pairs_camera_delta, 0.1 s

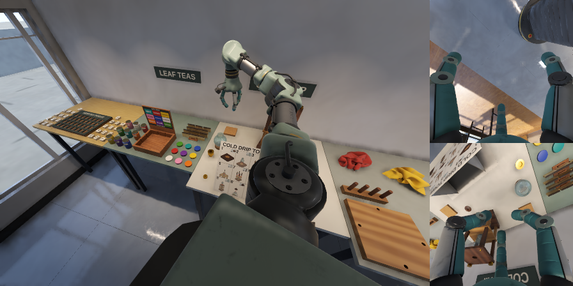R 91 -196 749, 10 70 71, -18 -68 71, 42, tips 0 -28 146, 25 14 147, -25 15 146. L -355 576 -137, 0 73 68, 55 -57 61, 142, tips 0 82 147, 71 -41 147, -71 -41 147. Base. Head -57 43. Camera 776, 0 -73 -69

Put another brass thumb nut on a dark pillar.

R: position x=-6 y=+14 z=+5 rotation rx=-1.1 ry=+0.6 rz=-2.9 grip=+1 thumb thumb_x=+0 thumb_y=+0 thumb_z=+0 index index_x=+0 index_y=+0 index_z=+0 middle middle_x=+0 middle_y=+0 middle_z=+0 | L: position x=-1 y=+1 z=+0 rotation rx=+0.1 ry=+0.1 rz=-0.1
